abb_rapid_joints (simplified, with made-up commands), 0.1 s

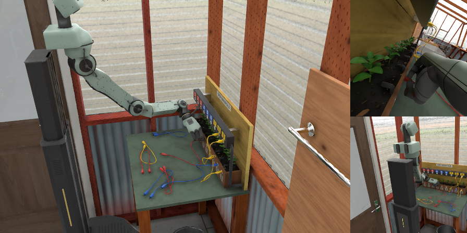R joints -21 35 47 -53 -87 121, 722 50 69, 32 -21 -93, 2 -97 23, 0, tips 18 43 128, 24 67 132, 8 54 76, -13 51 67. Torso joints 785. Base. Camera 235 -1622 1121, 17 88 -45, 98 -20 -2
MoveAbsJ [-21.5,34.5,46.5,-53.0,-86.5,120.8], v10, fine, tool0;
g_MoveTo 0.0;
Set_thumb [18.4,42.7,128.0];
Set_index [24.4,67.5,131.6];
Set_middle [8.3,53.9,75.6];
Set_ring [-13.5,51.4,67.0];
Set_torso [785.1];
Set_base [0.0,0.0,0.0];

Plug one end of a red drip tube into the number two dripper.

MoveAbsJ [-21.5,33.8,48.0,-53.1,-86.6,120.3], v60, fine, tool0;
Set_thumb [25.8,64.6,115.1];
Set_index [29.6,45.1,115.6];
Set_middle [8.3,54.0,75.5];
Set_ring [-13.4,50.6,67.5];
Set_base [0.2,0.0,0.0];
